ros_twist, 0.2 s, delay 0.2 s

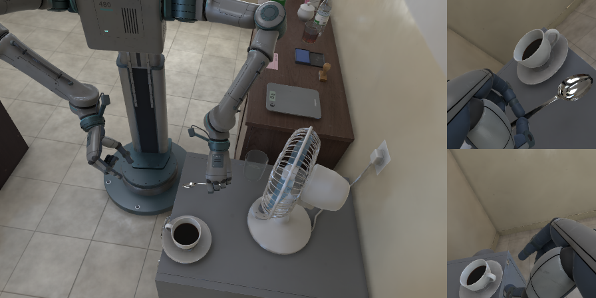R 573 61 195, 27 78 -57, 93 -37 -6, 20, tips 14 21 122, 15 75 123, 6 36 87, -9 32 78, -18 32 70. L 553 323 81, 2 11 -99, -100 7 -1, 0, tips 18 -38 104, 21 -52 102, 7 -32 73, -8 -29 66, -17 -31 59. Camera 1077 251 922, -63 10 -77, 3 99 11

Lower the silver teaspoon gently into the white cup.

right_twist: {linear: {x: 0.000, y: 0.000, z: 0.000}, angular: {x: 0.00, y: 0.00, z: 0.00}}
right_gripper: {position: 0.020}
right_thumb: {thumb_x: 0.000, thumb_y: 0.000, thumb_z: 0.000}
right_index: {index_x: 0.000, index_y: 0.000, index_z: 0.000}
right_middle: {middle_x: 0.000, middle_y: 0.000, middle_z: 0.000}
right_ring: {ring_x: 0.000, ring_y: 0.000, ring_z: 0.000}
right_little: {little_x: 0.000, little_y: 0.000, little_z: 0.000}
left_twist: {linear: {x: 0.168, y: -0.018, z: 0.121}, angular: {x: 0.58, y: 0.03, z: 0.17}}
left_gripper: {position: 0.000}
left_thumb: {thumb_x: 0.000, thumb_y: 0.000, thumb_z: 0.000}
left_index: {index_x: 0.000, index_y: 0.000, index_z: 0.000}
left_middle: {middle_x: 0.000, middle_y: 0.000, middle_z: 0.000}
left_ring: {ring_x: 0.000, ring_y: 0.000, ring_z: 0.000}
left_little: {little_x: 0.000, little_y: 0.000, little_z: 0.000}
